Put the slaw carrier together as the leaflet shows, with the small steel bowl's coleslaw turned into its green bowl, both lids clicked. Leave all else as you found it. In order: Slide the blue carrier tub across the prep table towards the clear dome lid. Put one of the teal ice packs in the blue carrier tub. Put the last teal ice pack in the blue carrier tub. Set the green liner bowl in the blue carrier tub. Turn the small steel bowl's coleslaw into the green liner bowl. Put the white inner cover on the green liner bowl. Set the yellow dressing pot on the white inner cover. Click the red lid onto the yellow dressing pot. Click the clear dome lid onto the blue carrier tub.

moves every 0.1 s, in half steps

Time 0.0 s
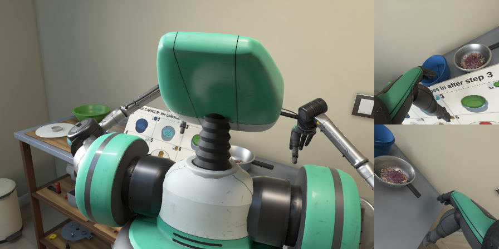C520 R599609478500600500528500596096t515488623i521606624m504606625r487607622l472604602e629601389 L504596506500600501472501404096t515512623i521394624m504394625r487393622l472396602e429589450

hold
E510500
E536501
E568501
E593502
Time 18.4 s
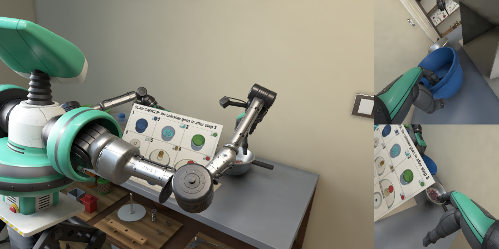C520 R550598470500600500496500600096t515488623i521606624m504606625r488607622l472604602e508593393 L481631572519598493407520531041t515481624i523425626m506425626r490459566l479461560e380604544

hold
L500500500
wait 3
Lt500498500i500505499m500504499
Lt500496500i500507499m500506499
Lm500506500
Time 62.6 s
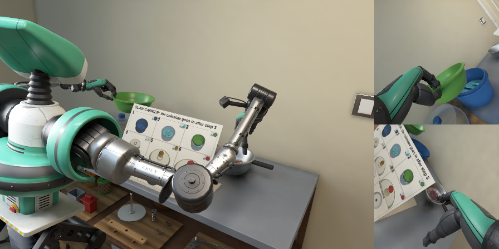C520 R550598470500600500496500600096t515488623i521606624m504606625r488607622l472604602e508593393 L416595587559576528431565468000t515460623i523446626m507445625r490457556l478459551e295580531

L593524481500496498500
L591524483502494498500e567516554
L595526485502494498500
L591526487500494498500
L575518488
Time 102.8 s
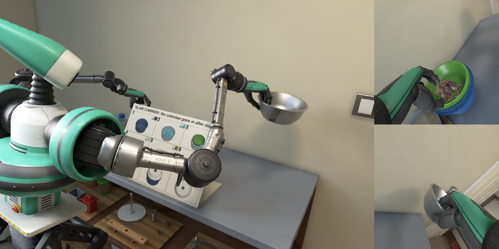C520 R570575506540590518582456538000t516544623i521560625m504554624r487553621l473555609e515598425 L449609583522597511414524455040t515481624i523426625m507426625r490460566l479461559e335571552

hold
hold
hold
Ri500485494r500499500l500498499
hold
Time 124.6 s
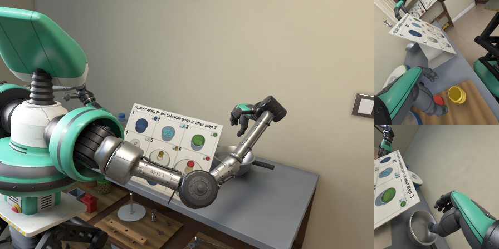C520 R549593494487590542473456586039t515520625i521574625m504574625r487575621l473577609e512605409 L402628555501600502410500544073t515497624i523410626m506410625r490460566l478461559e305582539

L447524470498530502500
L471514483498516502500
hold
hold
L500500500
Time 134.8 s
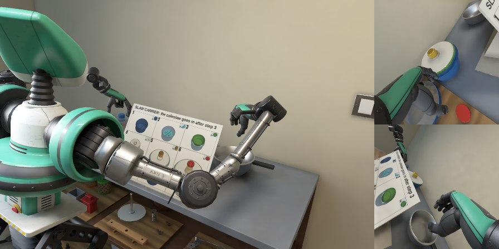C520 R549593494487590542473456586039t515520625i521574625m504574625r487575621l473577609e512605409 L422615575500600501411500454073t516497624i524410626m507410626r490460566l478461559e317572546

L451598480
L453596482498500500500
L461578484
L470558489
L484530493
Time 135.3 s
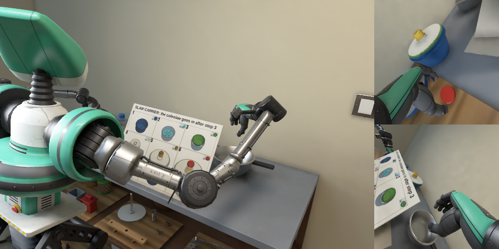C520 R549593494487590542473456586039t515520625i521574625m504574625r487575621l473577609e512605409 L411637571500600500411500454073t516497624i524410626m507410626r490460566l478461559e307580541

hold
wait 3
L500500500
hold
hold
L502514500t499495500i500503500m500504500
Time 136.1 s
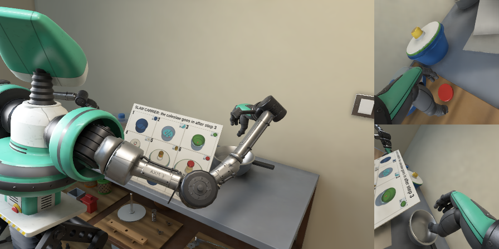C520 R549593494487590542473456586039t515520625i521574625m504574625r487575621l473577609e512605409 L410638571500600500411500454072t516497624i524410626m507410626r490460566l478461559e307581540

L502528500
L502532500i500503500
L500530500t500497500i500501500
L500528498t501491500i500504500m500504499r500500498l501500498
L500524498t500499500i500499500m500501500r500500501l501500500
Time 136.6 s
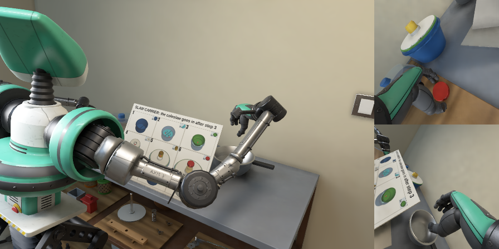C520 R549593494487590542473456586039t515520625i521574625m504574625r487575621l473577609e512605409 L410647571500600500411500454059t515489625i524414626m507416625r490460565l479461559e308582541

L500516498t500502500i500501500m500499500r500500501
Li500499500l500500501
hold
Li500498500m500496501
L500506500t500497500i500502500m500502501
L498502500t500495500i500504500m500504501
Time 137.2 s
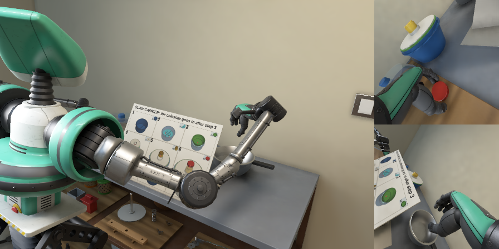C520 R549593493487590542473456586039t515520625i521574625m504574625r487575621l473577609e512605409 L411647571501600501411501454060t515491625i524415626m506417625r490460566l479461559e308583541

L498500500m500505500
L498500500t500496500i500504500m500505500
Lt500496500i500505500m500505500
Lt500496500i500505500m500505500
L500500500t500496500i500505500m500505500
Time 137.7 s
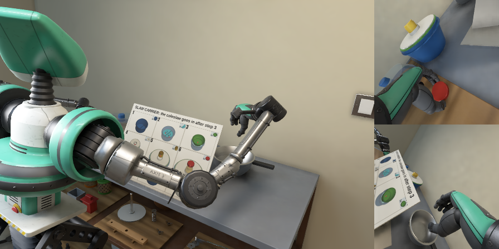C520 R549593493487590542473456586039t515520625i521574625m504574625r487575621l473577609e512605409 L410647571500600500411500454049t515486625i524421626m506422625r490460566l479461559e308583541

Lt500501500i500500499m500505500
Lt500496500i500502500m500501500
Lt501490499i500504499m500503499r500500498l500500498
Lt501484497i499508499m500505498r500500497
Lt501485498l501500497
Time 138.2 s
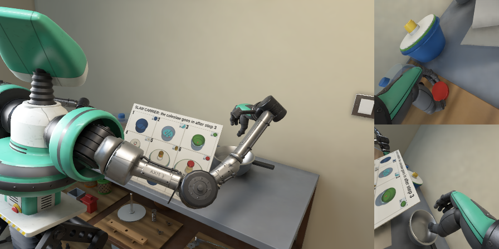C520 R549593494487590542473456586039t515520625i521574625m504574625r487575621l473577609e512605409 L410647571500600500411500454047t515485624i524422625m506423625r490460564l479461558e308583541

Lt501485498i499509499m500508498r500500497
Lr500500497l501499498
L500498500r500500497l500500498
L500492500r500500497l500500498
L500482500
L500468500m500507499r500499497l500499498
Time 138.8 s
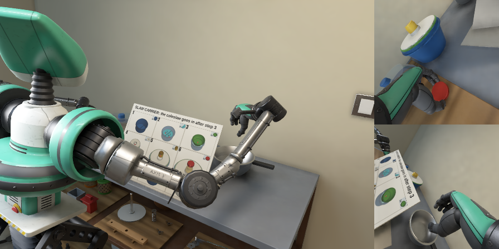C520 R549593494487590542473456586039t515520625i521574625m504574625r487575621l473577609e512605409 L411645571500600500411500454046t515485624i524423625m507424625r491460560l479460554e308582541

L500456500
L500456500
L500462500r499499498l500499498e496488498
L500478500e500488500
hold
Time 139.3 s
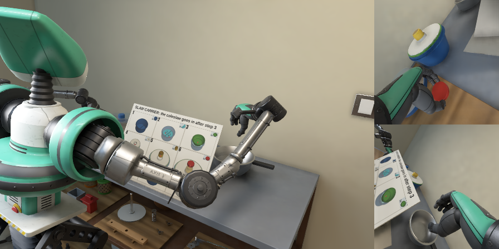C520 R549593493487590542473456586039t515520625i521574625m504574625r487575621l473577609e512605409 L411636571500600500411500454046t515485624i524423625m507424625r490459556l478459551e307580540

Lr500498499
hold
L502496500
L514480505
L530460511
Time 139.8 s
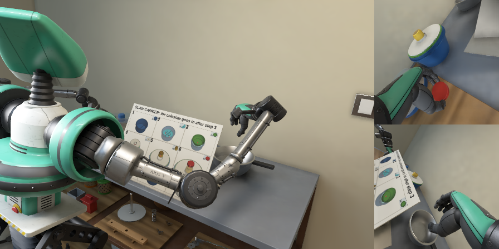C520 R549593493487590542473456586039t515520625i521574625m504574625r487575621l473577609e512605409 L412634571500600500411500454046t515485624i524423625m507424625r490457556l478458551e308579541

L547442518
L559430522
L565426525
L565428525
L569436525e573468525
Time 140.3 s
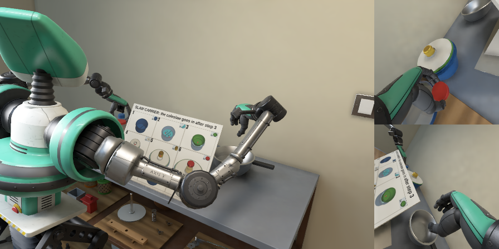C520 R549593494487590542473456586039t515520625i521574625m504574625r487575621l473577609e512605409 L427617577500600499411500454046t515485624i524423625m507424625r490457556l478458551e323573549

L575446527e577468521
L579458529e581472517
L583470531
L589480534
L593486534
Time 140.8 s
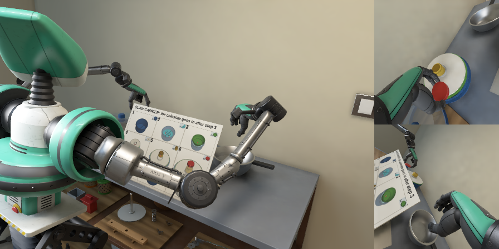C520 R549593494487590542473456586039t515520625i521574625m504574625r487575621l473577609e512605409 L449606585500600499411499454046t515485624i524423625m507424625r490457556l478458551e346567553

L595492534
L589496532
L565506525
L537514516504500498500
L514512509
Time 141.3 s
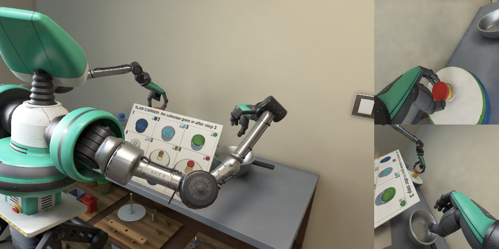C520 R550593494487590542473456586039t515520625i521574625m504574625r487575621l473577609e512605409 L468606592499600499411499454046t515485624i524423625m507424625r490457556l478458551e369568551

hold
hold
hold
L500500500
hold
hold
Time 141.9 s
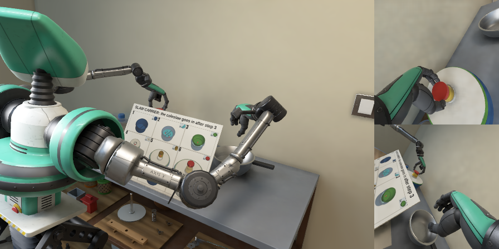C520 R549593494487590542473456586039t515520625i521574625m504574625r487575621l473577609e512605409 L469607592500600500411500454046t515485624i524423625m507424625r490457556l478458551e369569551

L502506502t502476495i499512498m499511497r500500501
L506512504t503468492i498516497m499515495
L506516502i498517497
L504516500t503467491i498518496m500516495r499500500
L500514500
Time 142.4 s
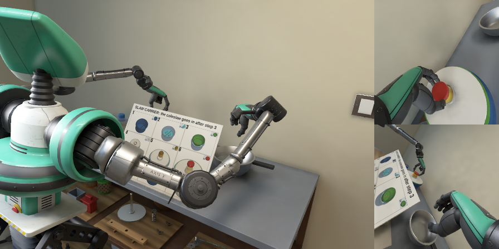C520 R549593494487590542473456586039t515520625i521574625m504574625r487575621l473577609e512605409 L470610593500600500411500454045t515484624i524424625m506425625r490457556l478458551e370570551

L498514500e498496500
L498518500
L500516500
L500520500
L500524500498500502500
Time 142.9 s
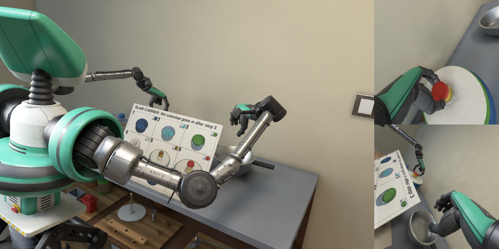C520 R549593493487590542473456586039t515520625i521574625m504574625r487575621l473577609e512605409 L470612593501600500411501454044t515484624i524424625m506425625r489457556l478458551e369570551

hold
hold
L498512500t503469493i498515498m500513497r500499499
L498504500t503473494i498513498m500511497
L500496500t502476495i498512498m500510498
L500490500t502478496m500509498
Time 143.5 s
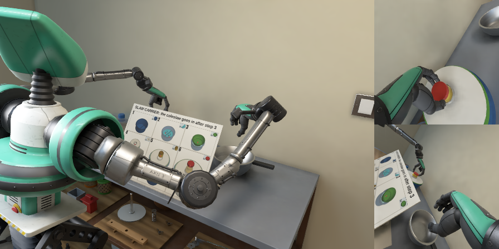C520 R549593493487590542473456586039t515520625i521574625m504574625r487575621l473577609e512605409 L470612593500600500411500454045t515485624i524424625m506425625r490457556l478458551e370570551

Lt502480496i499511498
L498494500t502481497m500509498
Lt502482497i499510499m500508498
hold
Lt501482497
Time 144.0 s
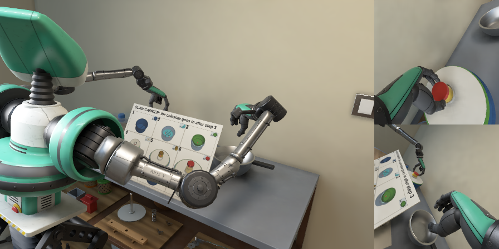C520 R549593494487590542473456586039t515520625i521574625m504574625r487575621l473577609e512605409 L469611593500600500411500454046t515485624i524423626m506425625r490457556l478458551e370570551

hold
Lt501483497i498509498m500507498
hold
Lt501483498
L500506500i499509499
L500510500
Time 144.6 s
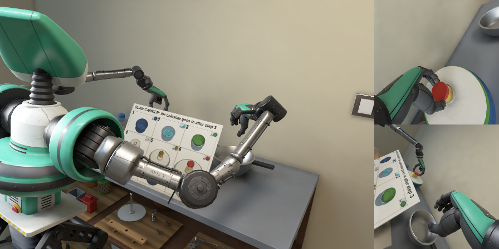C520 R549593494487590542473456586039t515520625i521574625m504574625r487575621l473577609e512605409 L470611593500600500411500454046t515485624i524423625m506425625r490457556l478458551e370570551

L500508498
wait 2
L500502500t501487498i499507499m500505499
L500500500t500496500i500502500m500502500
Lt500501500i500499500m500499500
L500500500t500501500m500499500
L500498500t500501500i500498500m500498500
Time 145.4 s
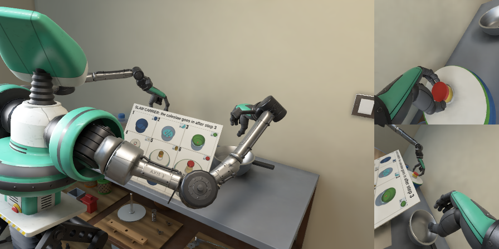C520 R549593494487590542473456586039t515520625i521574625m504574625r487575621l473577609e512605409 L470612593500600500411500454050t515488625i524422625m506423625r490457556l478458551e370570551

L500490500t500502500i500497500m500497500
L498470500t500505500i500494500m500493500r500501501l500501501
L490454504500498500500t500508500i500490500m500490500r500500503l501502503
L459466522500494500500t500506500i500492500m500491500r500501504l501502505
L426488543500490500500r501503505
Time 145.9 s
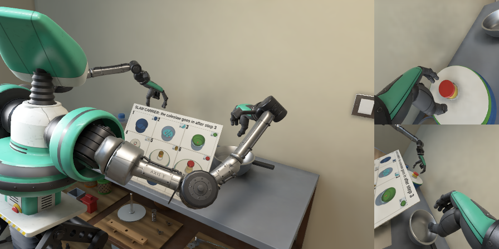C520 R550593493487590542473456586039t515520625i521574625m504574625r487575621l473577609e512605409 L464605596500600500413500451067t515495625i524412626m506413625r490458559l479461555e368568551

L408504554500488500500r500502506e429502513
L406512556500486500500r500500503l500500502e430502509
L408520552500488500500r500499503e430506505
L410528550500488502500r500500502l500500502
L410532550500488502500
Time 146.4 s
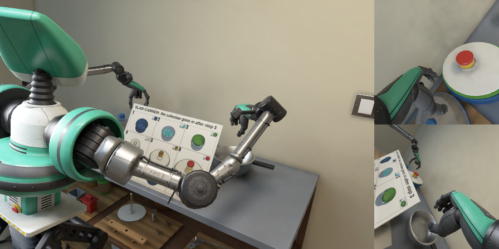C520 R549593493487590542473456586039t515520625i521574625m504574625r487575621l473577609e512605409 L439610610500600500419500441069t515495625i524412625m506412625r490459565l478461558e349569554

L410532552500488500500t500499500l500500502
L410532552498488500500r500501501
L414530549498488500500e458512496
L428526539500490500500
L449516530502492500500
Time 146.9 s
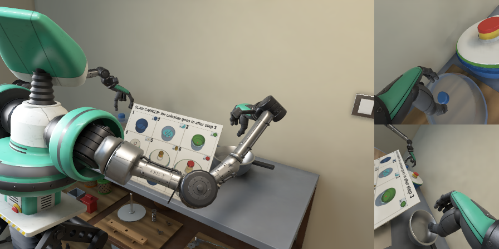C520 R549593494487590542473456586039t515520625i521574625m504574625r487575621l473577609e512605409 L418618623500600499425500433068t515495625i524412625m506412625r490460566l478461559e336574553

L473508517
L492502506
hold
hold
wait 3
L498516498t500495500i500505500m500506500
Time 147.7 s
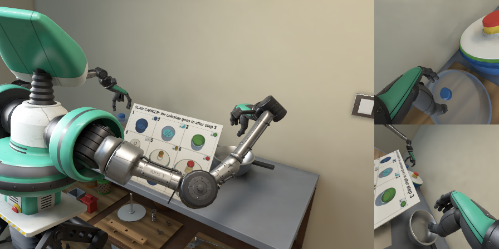C520 R549593494487590542473456586039t515520625i521574625m504574625r487575621l473577609e512605409 L416618624500600500426500433068t515495625i524412625m506412625r490460566l478461559e335575553

L496534496t500490500i500510500m500510500
L496540498t500497500i500502500m500502500
L498534500i500501500m500501500
L500530498t500497500i500503500m500503500
L500526498t500497500
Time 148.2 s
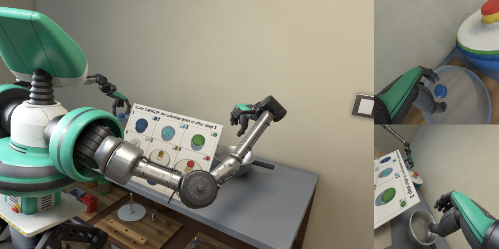C520 R549593494487590542473456586039t515520625i521574625m504574625r487575621l473577609e512605409 L415627624500600500426500433057t515489625i524418626m506418625r490460566l478461559e334578553

L500516500t500496500
L498506500t500497500i500502500m500502500
Lt500491499i499504499m500504499r500499498l501500498
Lt501486498i499508499m500507499r500500497
Lt501484497i499509499m500509498r500500497l501499497
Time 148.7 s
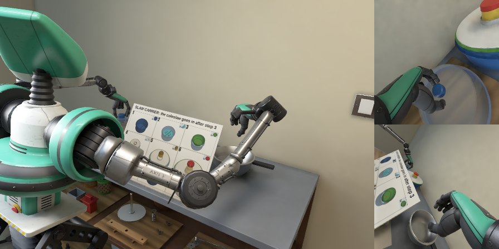C520 R549593493487590542473456586039t515520625i521574625m504574625r487575621l473577609e512605409 L415629624500600500426500433042t515482624i523424625m506425624r490460565l479461558e333579553

L500500500t501481496i499511499m500510498r500500497
L500498500t501485496i499511498m500509498r500500497l501500498
Lt501484496i500510498m500508498r500500497l500500498
Lt501483496m500509498r500500497l500500498
L500496500i499509499r500500497l500500498
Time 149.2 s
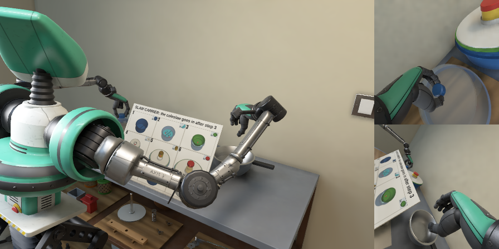C520 R549593494487590542473456586039t515520625i521574625m504574625r487575621l473577609e512605409 L415629624500600500426500432029t516474623i524429625m506431624r490460560l479460554e333579553

Lt501482495l500499498
Li499510498r500499498l500499498
hold
hold
Lr499499499l500499499
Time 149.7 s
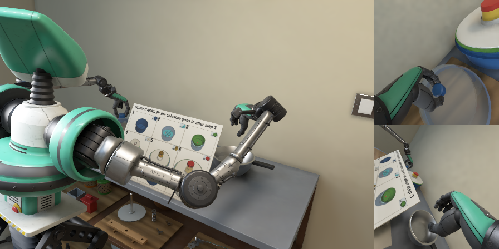C520 R549593494487590542473456586039t515520625i521574625m504574625r487575621l473577609e512605409 L415629624500600500426500433029t515474623i524430625m506431624r490459558l479459552e333579553

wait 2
Lt502482495r500499499
hold
L500490500
L500480500
L500466500
L500458498e500480498
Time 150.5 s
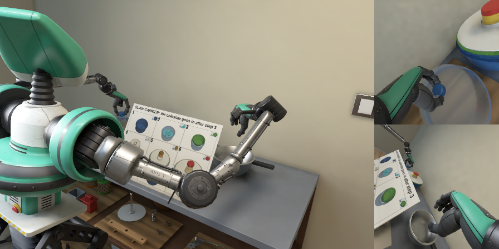C520 R549593494487590542473456586039t515520625i521574625m504574625r487575621l473577609e512605409 L415625624500600500426500433029t516474624i524430625m506431624r490458556l478458551e334578553

L500454498e504476500
L500460500
L498476500
hold
hold
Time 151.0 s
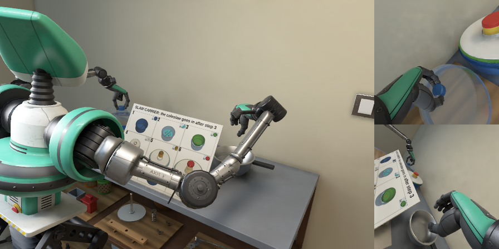C520 R549593494487590542473456586039t515520625i521574625m504574625r487575621l473577609e512605409 L415617624500600500426500433029t516474624i524430625m506431624r490458556l478458551e334574552

L500498500
L500494500
L500472498
L500444498
L500416500
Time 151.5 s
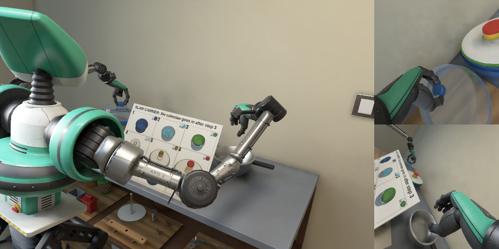C520 R549593494487590542473456586039t515520625i521574625m504574625r487575621l473577609e512605409 L415610624500600500426500432029t516474624i524430625m506431624r490458556l478458551e334572552

L500400500
L502392498
L504396496e530456495
L520412489e534458495
L537434477e534466495
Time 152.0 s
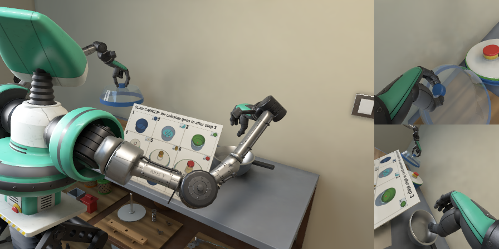C520 R549593494487590542473456586039t515520625i521574625m504574625r487575621l473577609e512605409 L418584622500600500426500433029t515474624i524430625m506431624r490458556l478458551e341563552

L562464464
L578486453
L588502448
L592506446
L592510446t503482495m499509497r500499499e548486494
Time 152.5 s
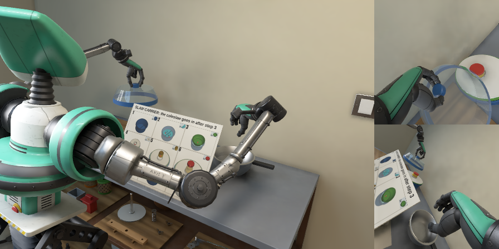C520 R549593494487590542473456586039t515520625i521574625m504574625r487575621l473577609e512604409 L440582609500600500426500433029t516474624i524430625m506431624r490458556l478458551e352559551

L590510446
L588510446
L588512446
L582520451
L570530459
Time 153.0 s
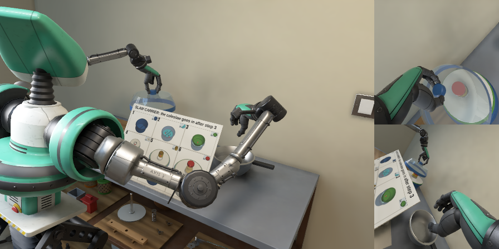C520 R550593494487590542473456586039t515520625i521574625m504574625r487575621l473577609e512604409 L463587596500600500426500433029t517474624i524430625m506431624r490457556l478458551e367558549

L547540470
L527546481e512512500
L512548490e502512504
L502544498e496510506
L498528500e496512506
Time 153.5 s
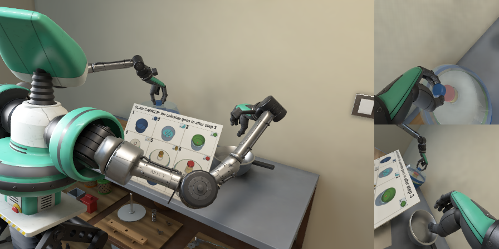C520 R549593494487590542473456586039t515520625i521574625m504574625r487575621l473577609e512605409 L468599592500600500426500433029t517474624i524430625m506431624r490457556l478458551e371561549

Le496502502
L500500498
hold
hold
Lt500482495m500508497
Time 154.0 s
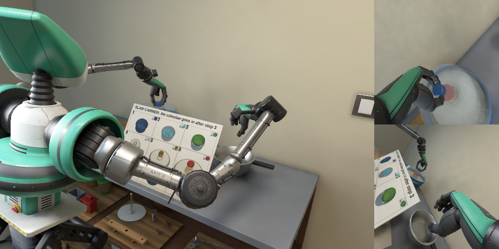C520 R549593493487590542473456586039t515520625i521574625m504574625r487575621l473577609e512605409 L469600592500600500426500433029t517474624i524430625m506431624r490457556l478458551e370562549

hold
hold
L500508500
L500520500
L500526502
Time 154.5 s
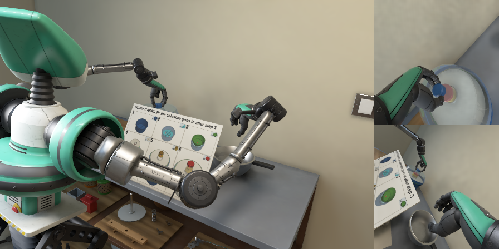C520 R549593494487590542473456586039t515520625i521574625m504574625r487575621l473577609e512605409 L469603592500600500426500433029t516474624i524430625m506431624r490457556l478458551e370563549

L500524502
L498522500
L498522498
L500528500
L500534502
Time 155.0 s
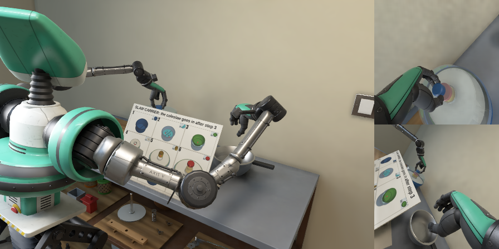C520 R549593493487590542473456586039t515520625i521574625m504574625r487575621l473577609e512605409 L469605592501600500426500433029t515473623i524429625m506430624r490457556l478458551e370564550

L500536502
hold
L502534502502498502500
hold
hold
L500518500
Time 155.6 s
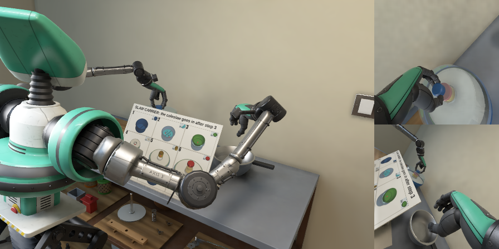C520 R549593493487590542473456586039t515520625i521574625m504574625r487575621l473577609e512605409 L469605592500600500427500432029t515473623i524428625m506429624r490457556l478458551e370564550

L498504500
L500496500
L500492500
Lm500508498
hold
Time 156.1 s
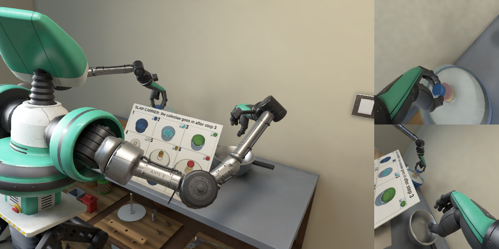C520 R549593494487590542473456586039t515520625i521574625m504574625r487575621l473577609e512605409 L469604592500600500427500432029t515474623i524430625m506431624r490457556l478458551e370564550

hold
L500498500
hold
L498496500
hold
L500496498
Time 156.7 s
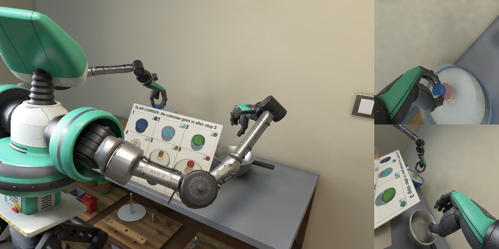C520 R549593494487590542473456586039t515520625i521574625m504574625r487575621l473577609e512605409 L468604592500600500427500432029t515474623i524430625m506431625r490457556l478458551e370564550

hold
L500498500
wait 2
L498496500
hold
L500504498
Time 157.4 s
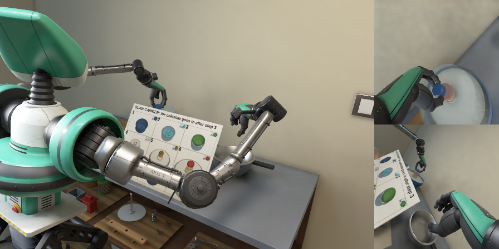C520 R549593494487590542473456586039t515520625i521574625m504574625r487575621l473577609e512605409 L468603592500600500427500432029t515474623i524430625m506431625r490457556l478458551e370564550

L500514498
L500518500
L498516500
L500520500
L502524502
